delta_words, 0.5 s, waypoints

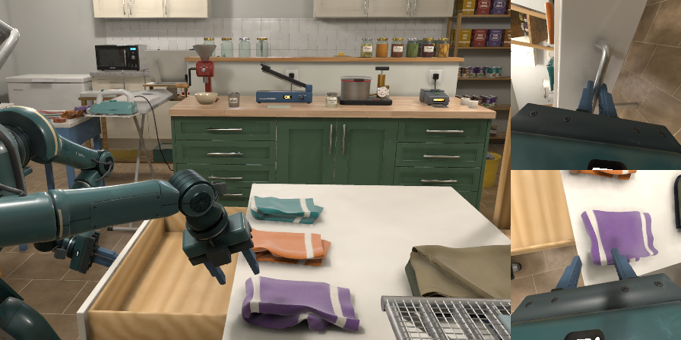R -33 416 763, 33 86 39, 94 -34 -4, 55. L -375 598 1154, 94 33 -5, -33 95 2, 12. Base. Camera 1312, 0 28 96, 100 0 0

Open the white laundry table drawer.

R right 0 tipaway 0 L left 19 up 3 near 1 tipaway 0 close 12 B500500500
